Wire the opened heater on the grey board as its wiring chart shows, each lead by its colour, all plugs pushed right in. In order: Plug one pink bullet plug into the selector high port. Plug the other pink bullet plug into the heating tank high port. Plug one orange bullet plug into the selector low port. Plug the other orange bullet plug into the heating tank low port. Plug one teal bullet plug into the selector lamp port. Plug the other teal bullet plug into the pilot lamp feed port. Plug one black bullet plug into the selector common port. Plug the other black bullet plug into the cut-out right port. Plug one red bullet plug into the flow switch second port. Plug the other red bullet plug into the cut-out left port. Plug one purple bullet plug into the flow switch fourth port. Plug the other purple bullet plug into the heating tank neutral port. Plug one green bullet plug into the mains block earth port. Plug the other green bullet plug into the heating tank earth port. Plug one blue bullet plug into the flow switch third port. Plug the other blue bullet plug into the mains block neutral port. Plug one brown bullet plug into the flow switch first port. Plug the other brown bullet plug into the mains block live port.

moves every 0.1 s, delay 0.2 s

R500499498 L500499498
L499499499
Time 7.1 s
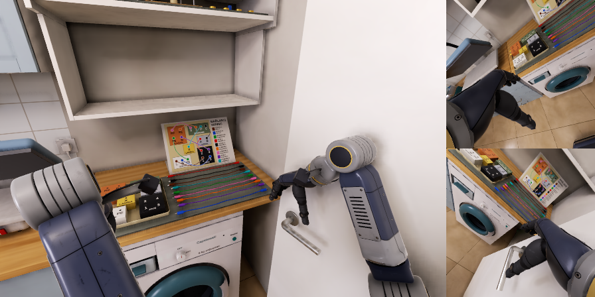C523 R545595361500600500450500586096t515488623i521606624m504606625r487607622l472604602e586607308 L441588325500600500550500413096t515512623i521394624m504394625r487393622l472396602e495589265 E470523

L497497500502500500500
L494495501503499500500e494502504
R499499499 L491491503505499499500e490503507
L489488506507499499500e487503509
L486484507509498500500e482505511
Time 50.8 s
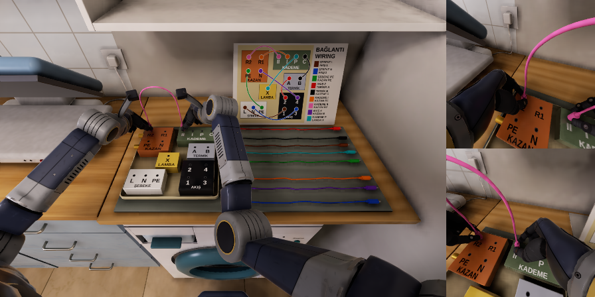C548 R466620382441581500500500600000t516537624i517559626m507545563r490543556l478542551e510605283 L434620381544581539564502423000t516463624i517442625m507455562r490457556l478458551e392599273 E500548

Rt502524490i503474489 L502501500t502478491i503522490
R500500499t503529486i504469484 L502500500t503472488i504527487
R500502499t503530486 L501501499t503472487
R501508498 L502506499
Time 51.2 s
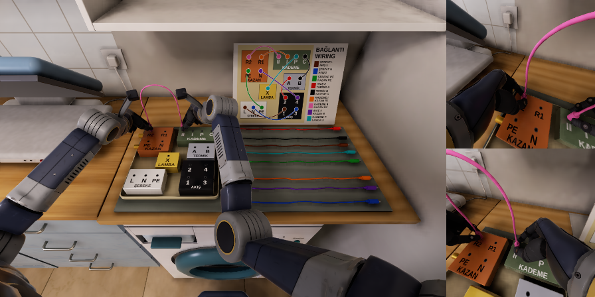C548 R466620382441581500500500600000t516537624i517559626m506545563r490543556l478542551e510605283 L434620381544581539564502423000t516463624i516442625m507455562r490457556l478458551e392599273 E500548

R501513497 L502510499
R500516497 L502513499
R500517497 L502514499i506528486
R500517497 Le501501500
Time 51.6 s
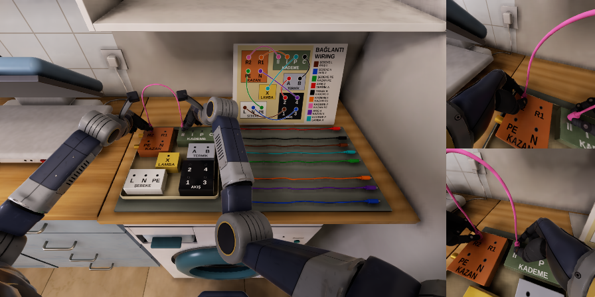C548 R466621383441581501500499600000t516538624i516558626m507545563r490543556l478542551e510606283 L434621381544580540564503423000t517462623i516442625m507455562r490457556l478458551e392600273 E500548

hold
L503509500t500473488
R500510497 L503506500
R500504498 L502502500
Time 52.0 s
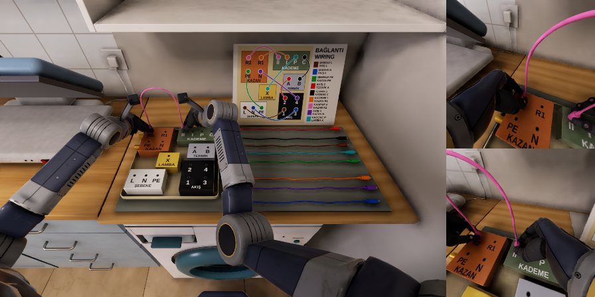C548 R466623383441580502501498600000t517538624i516558626m507545563r490543556l478542551e511607283 L434622381544580540564503423000t517462623i516442624m507455562r490457556l478458551e392600273 E500548

R500501499 L502499500
R500501498
hold
L503500499
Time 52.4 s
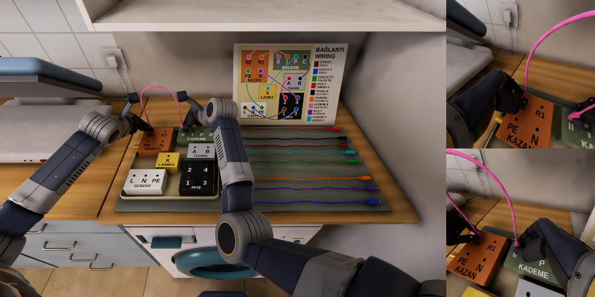C548 R466622382441581500500500600000t516538624i516558626m507545563r490543556l478542551e511606283 L434622381544581539564502423000t516463624i516442624m507455562r490457556l478458551e392599272 E500548

hold
Rt502517493i503482493 Lt500484494i503516494
R501501498t500502500i500498500 L502500499t500499500i500502500
Rt500499500i500501500 Lt500501500i500499500
R501500499t500497500i499502500 L501499499t500503500i500498500
R501500499t500497499i500503499 Lt500503499i500497499
R501499499t499492500i499506499m500500502r500499502l500499501 L501499500501500500500t500507500i500495500m500500502r500501502l500501501
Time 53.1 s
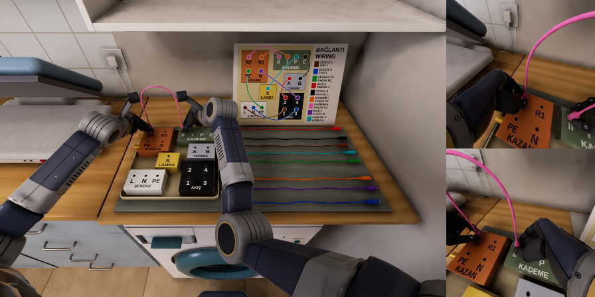C548 R466622382442581500500500600002t516536625i516561626m507545563r490543556l478542551e511606283 L434622381544581539564502423002t516464624i516440625m507455562r490457556l478458551e392599272 E500548

R505497500m500498504r500498504l500499503 Li499494500m500501505r500503503l501502503
R514493501i499503500m500497506l501498506 Lt499505501i499497501m500501504r500502506l501502506
R526492501t500498500m500500505r500499506 Lm500501507r500501504l500501504
R538494500500500499500i500499500m500500504r500499505l500499503 Lr500500503l500501503
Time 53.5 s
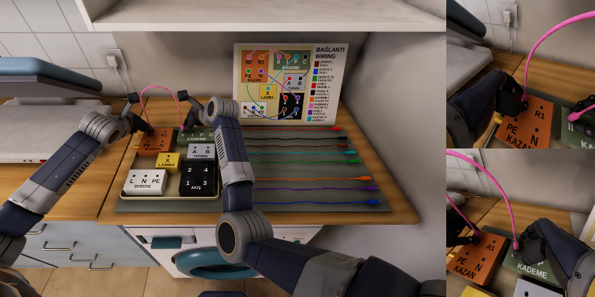C548 R467622382442581500500500600010t515530624i515566625m507545565r490542557l478541552e511606283 L434622381544581539564502423010t516470624i516435625m507456564r490458558l478459552e392600272 E500548

R546497498500500496500r500500504l500500502 L499496496r500500502l500500502
R549500495500500492500m500500502r500500502l500500502 L495490491m499499503r500500502
R549502491500500489500m500500502r500500502e510506502 L494486488500500501500m500500502r500500502l500500502
R548503488500500487500m500500502l501500502 L498488488499501502500m500500502r500500502
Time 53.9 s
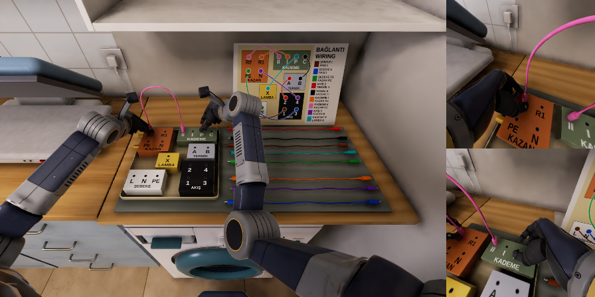C548 R485620382445584500500500600012t515528624i515566625m507543570r490541564l478539557e515608284 L434621379544581539564502423012t515472625i515434626m507457571r490459563l478461557e392599271 E500548

R548504486500500487500m500500502 L506492488498503504500m500500502r500500502e495490502
R548504485500500488500m500500502r500500501 L516494487497505508500r500500502l501500501
R547505484499500488500 L526496486495508512500
R548505483499500487500 L535498486494509514500
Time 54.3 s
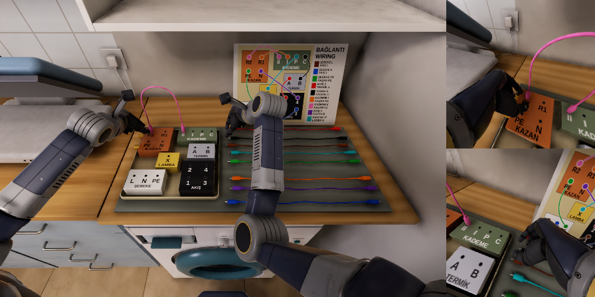C548 R507622377462593501501499600011t515528624i515566625m507543573r490540565l479539559e520613284 L434616374541584536562504421012t515472625i515434626m506457574r490459565l478461559e389597270 E500548

R547504482500499487500 L541500486494509515500e508482529
R546503481500499487500 L544501485495510515500e512481532
R546503481499500488500 L546502484495510515500e518482535
R546503480499500488500 L548503484494509515500e526482539
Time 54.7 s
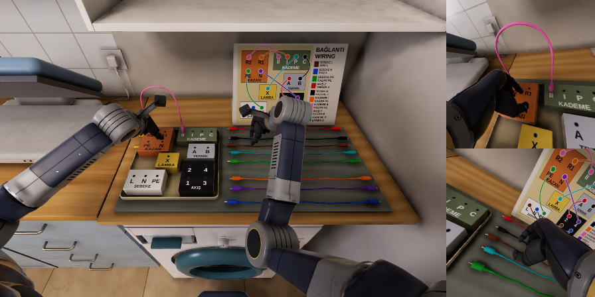C548 R526624370479598500500500600011t515528624i515566625m507543574r490540566l479539559e527618281 L447616369528592526551508414012t515472625i515434626m506457574r490459566l479461559e390590279 E500548

R546502480500500488500 L549503483494509515500
R546501480500500488500 L550503481494510515500
R546501480500500487500 L550504479494510515500e541487534
R545500479500500487500 L549505477494509514500e546486531
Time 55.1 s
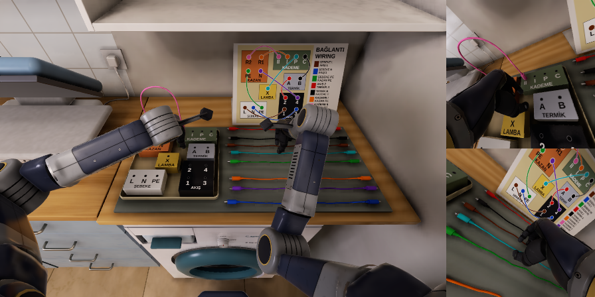C548 R547625362497600500500500600011t515528624i515566625m507543574r490540566l479539559e533622279 L467618361509598515535511407012t515472625i515434626m506457574r490459566l479461559e401583295 E500548

R545500479499500488500 L548504475494509514500e550488527
R545499480499500488500 L546505472494510515500e552491522
R545499480500500487500 L542507472494510515500e551494516
R545498480500500487500 L536507473495509514500e547497510
